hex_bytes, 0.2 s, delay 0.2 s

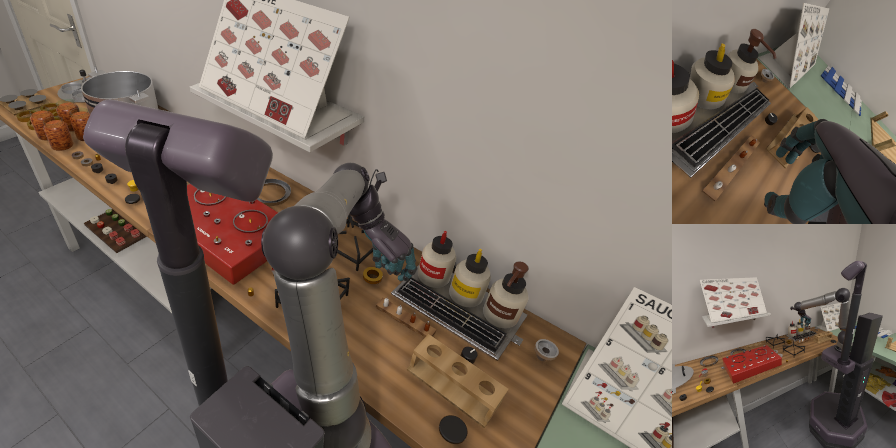R 162 752 730, 0 100 0, 87 0 -49, 44, tips 15 17 124, 24 76 125, 6 76 126, -10 40 66, -21 39 60. Base. Camera 942, 3 65 76, 100 -5 0

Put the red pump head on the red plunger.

6ED68786980B8008338B7800800800800800800800800800800800800800800800800800800
